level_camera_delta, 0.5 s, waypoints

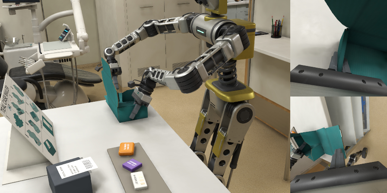R -189 614 1733, 18 77 -61, -23 64 73, 0. L -94 628 1379, -51 84 -18, -33 0 94, 9. Base. Camera 1502, -2 36 93, 100 5 0

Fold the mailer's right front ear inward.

R490508518490500496501 L500505499499499500491 B500500500
